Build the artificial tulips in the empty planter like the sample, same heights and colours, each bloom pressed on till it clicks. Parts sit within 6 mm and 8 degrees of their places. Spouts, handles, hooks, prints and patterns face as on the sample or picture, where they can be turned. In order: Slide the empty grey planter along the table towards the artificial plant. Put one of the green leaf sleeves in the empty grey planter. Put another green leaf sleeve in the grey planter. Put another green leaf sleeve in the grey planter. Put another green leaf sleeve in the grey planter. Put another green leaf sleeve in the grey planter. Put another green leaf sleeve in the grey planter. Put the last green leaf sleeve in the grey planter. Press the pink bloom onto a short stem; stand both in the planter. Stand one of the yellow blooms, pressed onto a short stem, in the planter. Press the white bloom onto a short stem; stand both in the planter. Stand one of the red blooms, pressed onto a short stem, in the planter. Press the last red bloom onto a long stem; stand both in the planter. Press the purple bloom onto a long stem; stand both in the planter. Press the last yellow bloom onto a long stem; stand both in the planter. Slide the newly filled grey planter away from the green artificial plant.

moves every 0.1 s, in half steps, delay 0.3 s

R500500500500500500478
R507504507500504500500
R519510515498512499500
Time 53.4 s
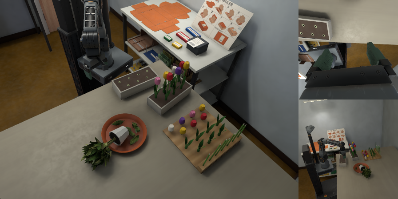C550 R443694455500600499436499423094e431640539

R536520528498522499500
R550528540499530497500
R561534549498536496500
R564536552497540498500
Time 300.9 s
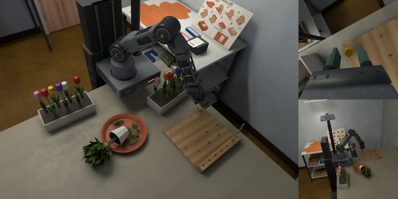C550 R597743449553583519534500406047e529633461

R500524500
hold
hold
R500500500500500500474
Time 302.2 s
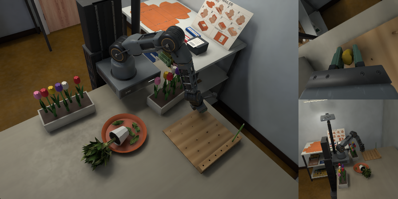C550 R598757450553583519534500406026e535642459

R500466497500502500500
R506454487500510500500
R514450475500520500500
R522444459500530500500
R527438447500536500500
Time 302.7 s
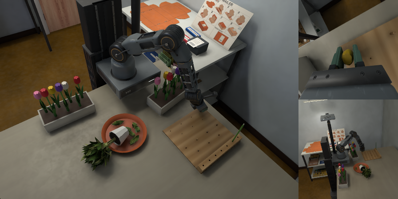C550 R598754450553583519534500406026e533639459

R532436441500538500500
R534438439500538500500
R533438436500540500500
R532440435500540500500
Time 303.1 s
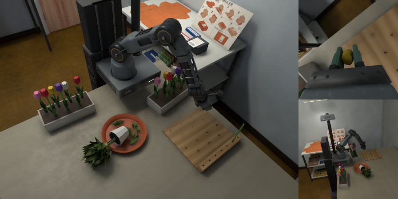C550 R602742442555583508515500401025e529633461

R532440435500538500500
R531444440500538500500
R531444437500540500500
R532444435500540500500
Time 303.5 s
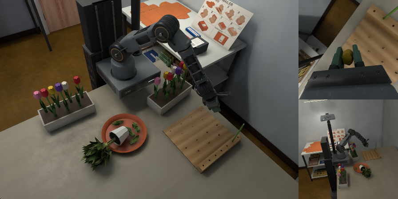C550 R608731430556583495490500400025e526630461

R532444432500540500500
R532444432500540500500
R533446434500538500500
R533446434500538500500
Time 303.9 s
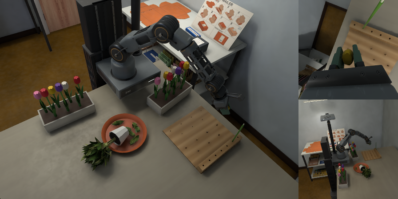C550 R615717415552583478461500408025e527631461

R532452435500538500500
R529458438500536500500
R525474450500528500500
R517490465498518499500
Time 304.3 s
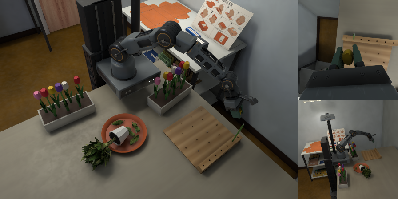C550 R622706401543583465437500423025e531637458

R510498482498508499500
hold
hold
hold
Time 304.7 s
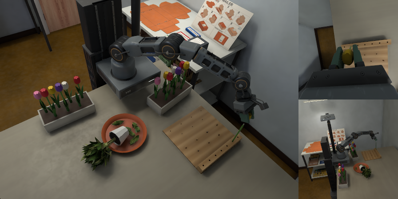C550 R627700391535583457422500437026e536649454

R500500500
hold
hold
R500502500
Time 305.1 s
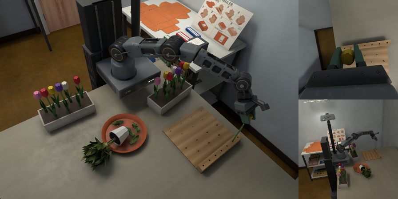C550 R628700390535583456421500438031e537651454

R499506502
R499512502
R502512501
R502512501
R500510503
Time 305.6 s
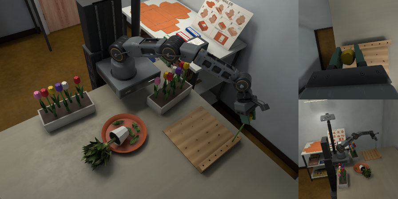C550 R628701390535583456422500438033e537651454

R499510502
R500508500
R500508500
R500506500
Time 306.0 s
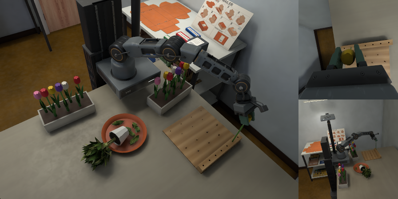C550 R628703390535583456422500438033e537651454

R500506500
R500508500
R501510498
R507512498
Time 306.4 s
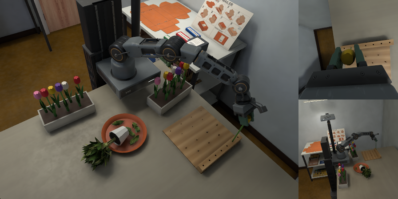C550 R628705390535583456422500438033e537651454

R508514497
R497502500500500500500
hold
hold
